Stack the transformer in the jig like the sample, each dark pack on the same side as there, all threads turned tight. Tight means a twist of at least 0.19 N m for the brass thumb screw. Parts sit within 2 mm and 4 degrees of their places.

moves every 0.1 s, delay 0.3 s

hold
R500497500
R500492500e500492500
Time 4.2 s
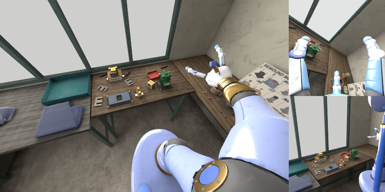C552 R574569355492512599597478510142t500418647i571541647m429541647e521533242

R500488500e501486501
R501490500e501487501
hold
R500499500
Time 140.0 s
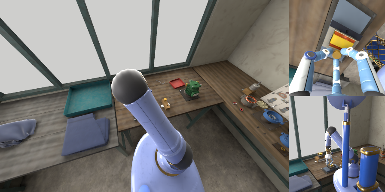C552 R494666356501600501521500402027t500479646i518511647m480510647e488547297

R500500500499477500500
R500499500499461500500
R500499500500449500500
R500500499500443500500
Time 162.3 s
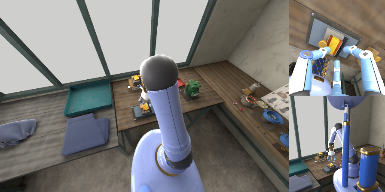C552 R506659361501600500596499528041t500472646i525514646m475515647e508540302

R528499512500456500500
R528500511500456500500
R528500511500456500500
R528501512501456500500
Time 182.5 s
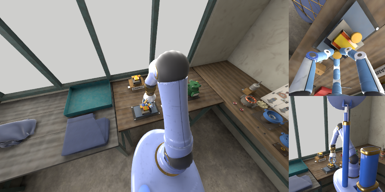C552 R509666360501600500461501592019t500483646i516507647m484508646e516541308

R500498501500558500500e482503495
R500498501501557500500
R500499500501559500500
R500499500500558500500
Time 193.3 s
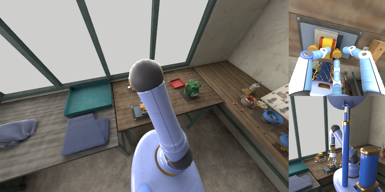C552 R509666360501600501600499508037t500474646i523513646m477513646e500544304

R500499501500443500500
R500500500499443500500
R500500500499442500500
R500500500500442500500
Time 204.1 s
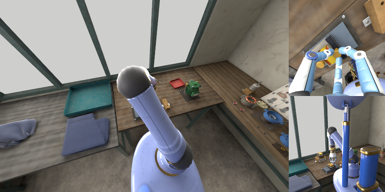C552 R509666360501600501562500421017t500483646i517504646m490513645e491548302

Rt500499500i501501500m499500500
Rt500499499i500502499m498500499
Rt500498499i501502499m498500499
Rt500491500i506507500m489502500
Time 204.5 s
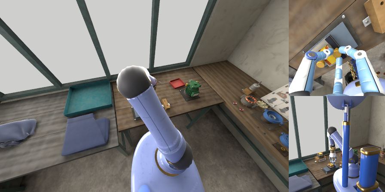C552 R509666360501600501561500421022t500481646i519504647m489515646e491548302

Rt500490500i506507500m488501500
Rt500494501i504507501m490500501
Rm495499501
R500498500
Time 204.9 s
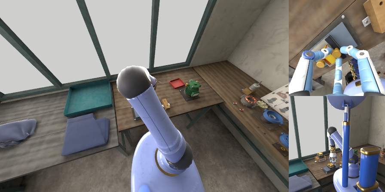C552 R509666360501600501561500421032t500475646i522508646m483515646e491548302

R500495500t500501500
R500488500t500495500i505504500m495502500
R501481501501500500500t500489500i510506500m490505500
R503475505504501500500t500484500i514509500m486508500
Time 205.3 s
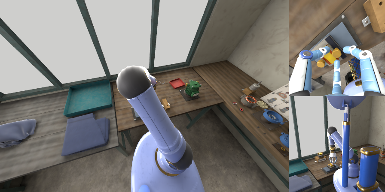C552 R509665360501600501561500421041t500471647i524513647m476515647e491548302

R506472510508502501500t500483500i516509500m484509500
R510471516512503501500t500487500i513507500m487507500
R513472521516504502500t500492500
R514473524519505502500
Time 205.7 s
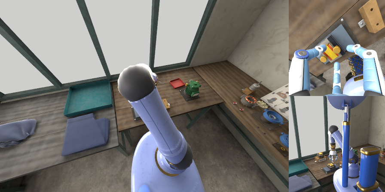C552 R510658361501600503560502420060t500461647i533519647m467519647e493544297

R515473526520505503500
R515473526520505503500
R515473526520505504500
R514474524519504503500
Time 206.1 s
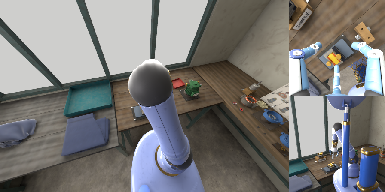C552 R516644372499596529555525420088t500448647i545526647m455526647e501537290

R513477522517504503500
R510482518514503503500
R507488512510502502500
R504493506506501501500
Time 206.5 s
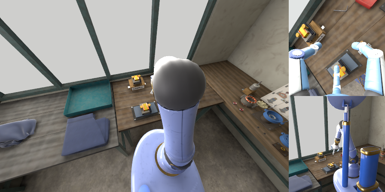C552 R522633383497584554548549427089t500448647i545526647m455526647e513532284

R501497502
hold
hold
hold
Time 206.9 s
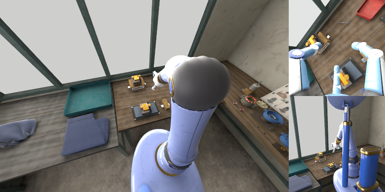C552 R525628388497577564545558432089t500448647i545526647m455526647e521531283

hold
hold
hold
hold
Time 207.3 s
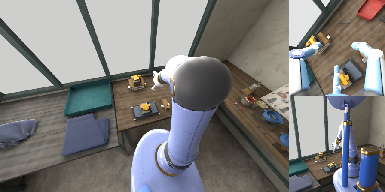C552 R524628388497577564545559433089t500448647i545526647m455526647e522530283

hold
hold
hold
hold
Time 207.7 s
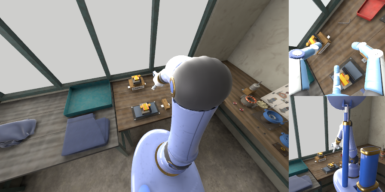C552 R524628388497577564545559432089t500448647i545526647m455526647e522530283

done
